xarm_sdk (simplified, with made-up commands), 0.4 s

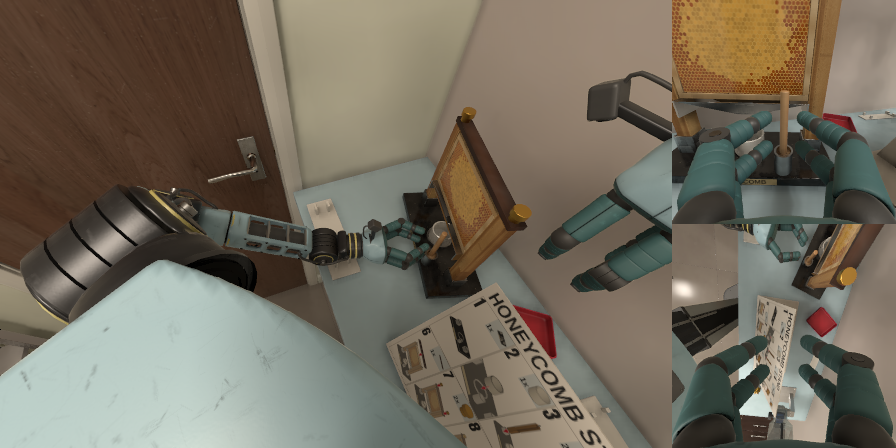R 350 -60 1291, 0 0 -100, 93 -36 0, 33, tips 18 -25 131, 19 25 131, -19 25 131, -19 -25 131. L 459 95 980, 68 -73 -1, -73 -68 1, 25, tips 19 21 131, 19 -20 131, -19 -21 131, -19 20 131. Base. Camera 107 46 1519, 42 35 -84, 65 -76 0
right.set_servo_cartesian([350.0, -60.3, 1291.2, -179.9, 0.0, 68.7])
right.set_gripper_position(253)
right.move_thumb(18.2, -24.5, 130.6)
right.move_index(18.6, 24.8, 130.9)
right.move_middle(-18.6, 24.5, 131.0)
right.move_ring(-18.6, -24.6, 131.2)
left.set_servo_cartesian([459.4, 95.3, 980.4, 112.7, -89.1, 20.5])
left.set_gripper_position(190)
left.move_thumb(18.8, 20.8, 130.6)
left.move_index(18.6, -20.3, 131.0)
left.move_middle(-18.6, -20.6, 130.5)
left.move_ring(-18.6, 20.3, 130.8)
base.move(0.0, 0.0, 0.0)

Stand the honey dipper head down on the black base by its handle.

right.set_servo_cartesian([349.8, -60.0, 1291.2, -179.9, 0.1, 68.7])
right.move_index(18.6, 24.7, 131.0)
right.move_middle(-18.6, 24.1, 131.2)
right.move_ring(-18.6, -24.1, 131.4)
left.set_servo_cartesian([436.2, 120.0, 994.6, 91.6, -89.2, 41.4])
left.set_gripper_position(191)
left.move_thumb(18.8, 21.5, 130.6)
left.move_index(18.6, -21.0, 131.0)
left.move_middle(-18.6, -20.7, 130.5)
left.move_ring(-18.6, 21.1, 130.8)
